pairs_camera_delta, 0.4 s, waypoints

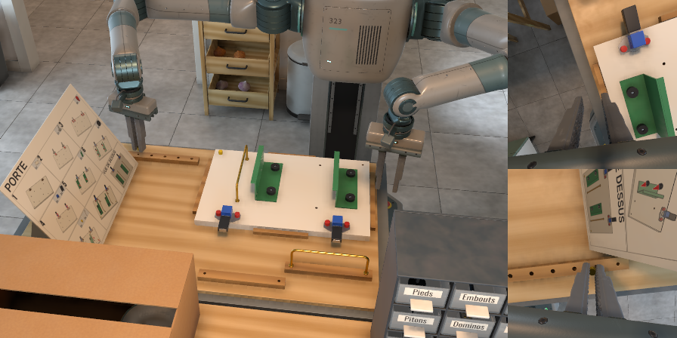R -332 -67 1751, 0 77 64, -92 -25 30, 10. L 331 39 1508, 1 76 65, -95 -19 24, 30. Base. Camera 1935, -1 -76 -65

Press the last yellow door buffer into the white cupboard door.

R: position x=+150 y=-7 z=-74 rotation rx=+0.2 ry=+0.2 rz=-0.3 grip=-10 | L: position x=+0 y=+0 z=+0 rotation rx=+0.0 ry=+0.0 rz=+0.1 | base forward=+0 left=+0 turn_left=+0.0
